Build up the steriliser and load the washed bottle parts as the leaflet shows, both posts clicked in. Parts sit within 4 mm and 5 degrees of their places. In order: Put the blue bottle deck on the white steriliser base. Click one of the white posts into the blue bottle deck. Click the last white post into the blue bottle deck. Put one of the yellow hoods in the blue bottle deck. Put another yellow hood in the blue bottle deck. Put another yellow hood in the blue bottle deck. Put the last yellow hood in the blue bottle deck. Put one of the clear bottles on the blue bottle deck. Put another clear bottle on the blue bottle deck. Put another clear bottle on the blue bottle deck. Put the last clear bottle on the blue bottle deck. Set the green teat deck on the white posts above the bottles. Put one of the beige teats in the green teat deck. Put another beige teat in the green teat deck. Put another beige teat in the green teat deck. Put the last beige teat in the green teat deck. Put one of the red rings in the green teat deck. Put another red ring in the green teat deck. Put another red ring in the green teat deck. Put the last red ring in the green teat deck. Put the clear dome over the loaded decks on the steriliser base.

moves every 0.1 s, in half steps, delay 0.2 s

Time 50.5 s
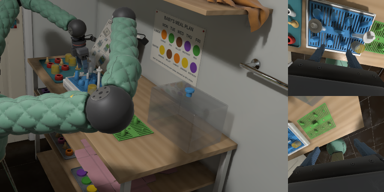C525 R486624556500600500531500405110e484596433 L433662662513599507551500414068e320601732

L436508585499498506500e420636517
L436512585499498506500
L435516583499500506500
L437522582499500506500
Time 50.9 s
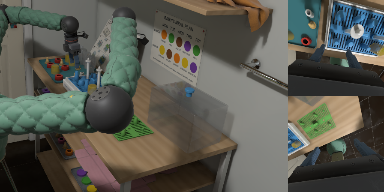C525 R486624556500600500531500405110e484596433 L421664678510599505551499414068e305624735

L439528582499500506500
L439532580499500506500e456628471
L437534582499498506500e457612465
L442530575499498506500e455574467
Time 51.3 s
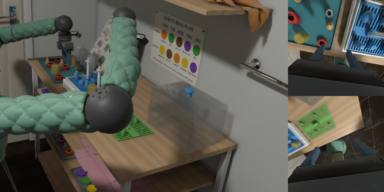C525 R487624556500600500531500405110e484597433 L406670698506600503550499414068e290667730

L446528568499500506500e450534473
L450526567e443510474
L448528570501500504500e445502474
L454524558499500504500e456494479
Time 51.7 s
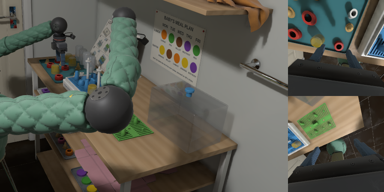C525 R486624556500600500531500405110e484597433 L394678714503600501551499414068e278679722

L468516540e469482489
L483506523e481474496
L494500508502498501500e492484502
hold
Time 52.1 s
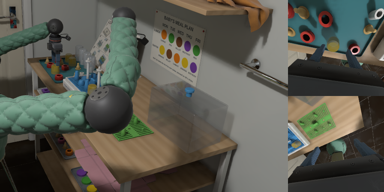C525 R486624556500600500531500405110e484597433 L386683725501600499551499414068e270678719

L500496498
hold
L498502499
L499512496e496488501
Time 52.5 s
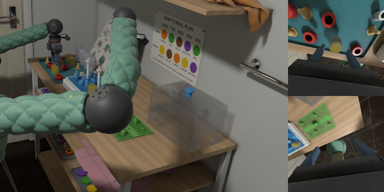C525 R487624556500600500531500405110e484597433 L385683726500600500551500414068e270678719

L499524496e485478499
L499530496e487478499
L499528496
L500516498
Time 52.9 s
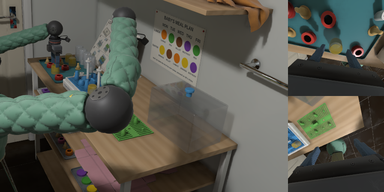C525 R486624556500600500531500405110e484597433 L385686726500600500551500414068e268676718

L500506498
hold
hold
L498496499500500500460
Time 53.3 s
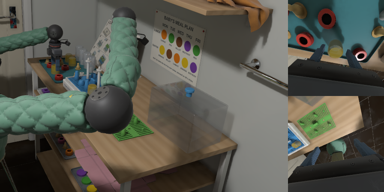C525 R487624556500600500531500405110e484597433 L385691726500600500551500414068e266676717

L498496499500500500460
L500496498500500500460
L500496498500502500460
L500498498500500500490
L500498498500500500490
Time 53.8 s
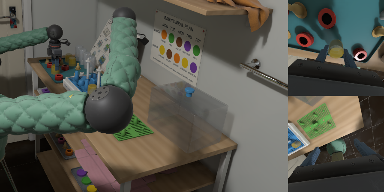C525 R486624556500600500531500405110e484597433 L385691726500600500551500414047e266676717

L500494498500500500490
L501484498
L507470494
L527456485
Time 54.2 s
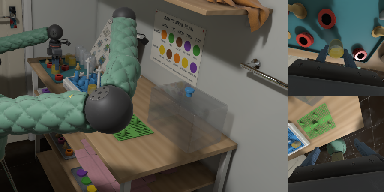C525 R486624556500600500531500405110e484597433 L386690726500600500551500414047e267676718

L550448476
L572448467
L585456462
L592458456
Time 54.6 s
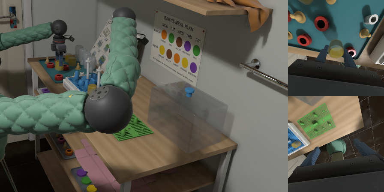C525 R487624556500600500531500405110e484597433 L393681723500600500551500414047e273670723

L594458453
L591462452
L591464450
L589466448
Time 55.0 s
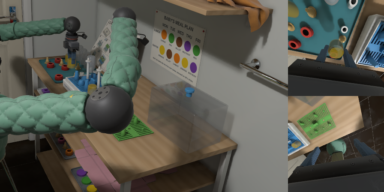C525 R487624556500600500531500405110e484597433 L416672712499600500551500414047e295644734

L592464444e604402513
L589464440
L586468439
L583466433
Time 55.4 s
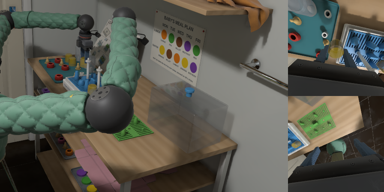C525 R487624556500600500531500405110e484596433 L436666701499600500551500414047e316624737

L578468428e605424486
L572474420e605434482
L564482415e602442478
L553496412e595452478
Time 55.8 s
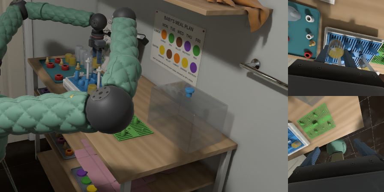C525 R487624556500600500531500405110e484596433 L453660686500600500551500414047e337607734

L543510410
L528532417e574454472
L514546435e558464476
L503540462
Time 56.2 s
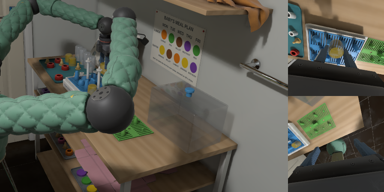C525 R487624556500600500531500405110e484596433 L463662670500600500551500414047e350600731

L498530482
L498516492
hold
hold
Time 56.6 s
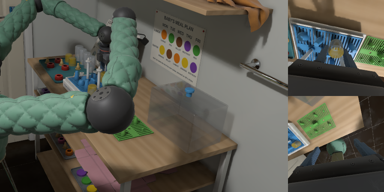C525 R486624556500600500531500405110e484596433 L464670663500600500551500414047e357595728

hold
L498506499
L498516500
L498526500
L498526499e517496494
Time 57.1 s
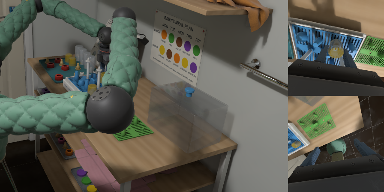C525 R487624556500600500531500405110e484596433 L464672663500600500551500414047e358596728

L497518497e518486490
L499508496502500500514e516482490
Le515488492
hold
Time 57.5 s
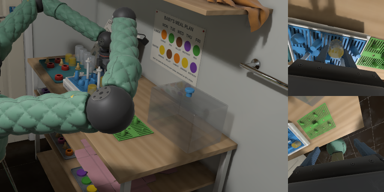C525 R487624556500600500531500405110e484596433 L464677663500600500551500414047e358594727

hold
L498494499
L498482499
L498462499500500500507
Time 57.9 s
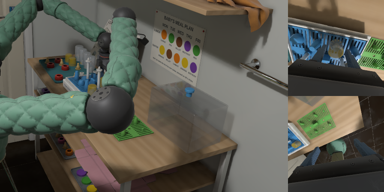C525 R487624556500600500531500405110e484596433 L464677663500600500551500414061e358593727

L496436501
L491420506500498500500
L477430526501494498500e466498506
L460454548503490497500e446520517
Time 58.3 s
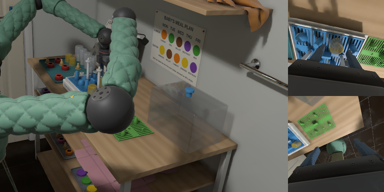C525 R487624556500600500531500405110e484596433 L463668663500600500551500414068e354589726

L443480571503486497500e428542525
L433498581503484497500
L430508588505482497500
L432512588505482497500
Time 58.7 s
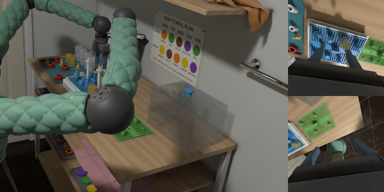C525 R486624556500600500531500405110e484596433 L454660675502600502558500419068e337598731

L434516587505482497500e418582519
L433520590506482499500e420594517
L433522592506482499500
L435522591505482497500
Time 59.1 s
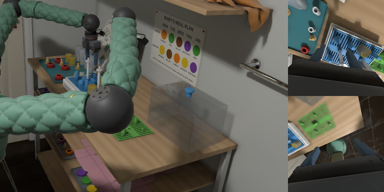C525 R486624556500600500531500405110e484596433 L439663695505600506569501427068e316617735

L437522591505482497500
L439522590505484497500
L440524594507484496500
L442524596508482498500
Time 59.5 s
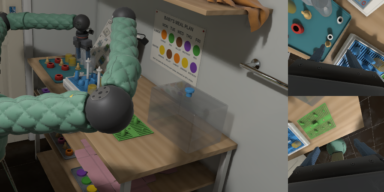C525 R486624556500600500531500405110e484596433 L426669715506599509577501437068e299640735

L445522599506482499500e457574483
L448522601505482497500e459566481
L450524602505482497500e465556482
L456522603507482496500e472542484
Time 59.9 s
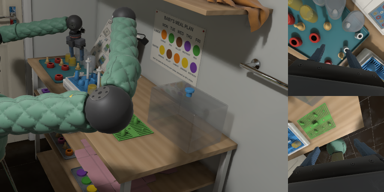C525 R487624556500600500531500405110e484597432 L414675735507599513585501447068e288659731

L466520598508484498500
L473520595506484499500
L484512572505488497500
L492504545503492497500
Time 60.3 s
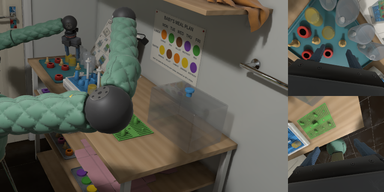C525 R486624556500600500531500405110e484597432 L406680755508598517590500457068e284667728

L497498521
L499496504
hold
hold
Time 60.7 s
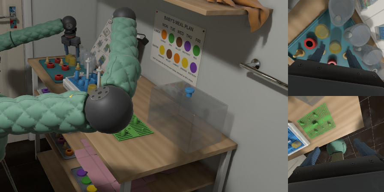C525 R487624556500600500531500405110e484597432 L404682766508598519593499463068e283669727

L498508500
L500522500
L500530498
L500532498
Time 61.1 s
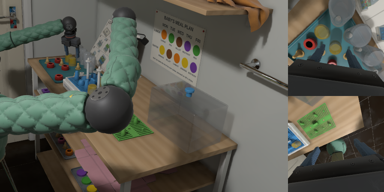C525 R486624556500600500531500405110e484597433 L404685766508598519593500463068e283669727

L498522499
L500510498
L499500496
hold
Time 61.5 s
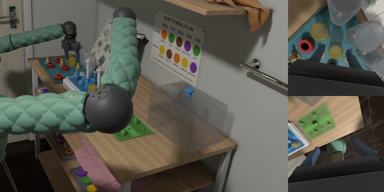C525 R486624556500600500531500405110e484597432 L404691766508598519593500463068e282671726

hold
L500496498502500500460
L500496498502500500460
L498496499500500500460
L498496499500500500460
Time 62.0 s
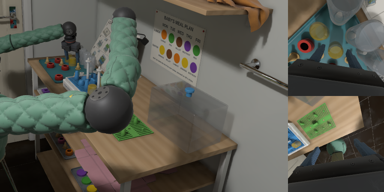C525 R487624556500600500531500405110e484597432 L404691766508598520593500463068e281672726

L500496498500500500460
L500496498500500500490
L499494496500500500490
L499482494500500500490e506480507
